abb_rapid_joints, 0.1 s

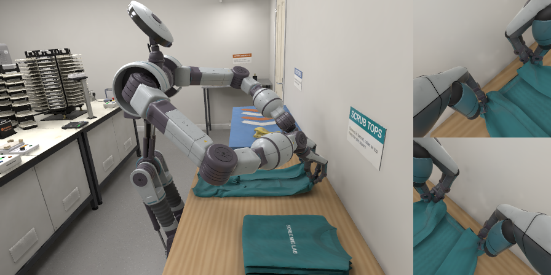R joints 63 35 -69 87 36 -58 44, 783 -106 80, 1 1 -100, 98 20 1, 0, tips 22 47 153, 30 64 155, 4 57 153. L joints 93 32 -114 87 46 -41 69, 784 88 80, 0 0 -100, -98 21 0, 0, tips 21 -46 153, 30 -64 155, 4 -58 153. Torso joints 558. Base. Camera 436 -1324 763, -13 93 -35, 99 11 -7
T_ROB_R: MoveAbsJ [62.9,34.8,-68.7,87.5,36.1,-57.8,44.2], vmax, fine, tool0;
T_ROB_R: g_MoveTo 0.0;
T_ROB_R: Set_thumb [21.5,47.1,152.7];
T_ROB_R: Set_index [29.8,64.4,155.4];
T_ROB_R: Set_middle [4.3,57.0,152.8];
T_ROB_L: MoveAbsJ [92.6,32.4,-113.6,86.5,46.3,-41.1,69.3], vmax, fine, tool0;
T_ROB_L: g_MoveTo 0.0;
T_ROB_L: Set_thumb [21.4,-45.5,153.3];
T_ROB_L: Set_index [29.6,-64.1,155.2];
T_ROB_L: Set_middle [4.1,-58.3,152.9];
Set_torso [558.3];
Set_base [0.0,0.0,0.0];

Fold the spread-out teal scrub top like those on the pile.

T_ROB_R: MoveAbsJ [62.8,34.8,-68.7,87.5,36.0,-57.7,44.3], vmax, fine, tool0;
T_ROB_R: Set_thumb [26.1,81.8,136.8];
T_ROB_R: Set_index [28.3,37.7,142.8];
T_ROB_R: Set_middle [7.4,48.7,147.4];
T_ROB_L: MoveAbsJ [92.5,32.4,-113.6,86.5,46.3,-41.1,69.3], vmax, fine, tool0;
T_ROB_L: g_MoveTo 0.3;
T_ROB_L: Set_thumb [26.4,-83.0,136.3];
T_ROB_L: Set_index [28.4,-37.1,142.2];
T_ROB_L: Set_middle [7.0,-50.1,148.5];
Set_base [-0.2,0.0,0.0];
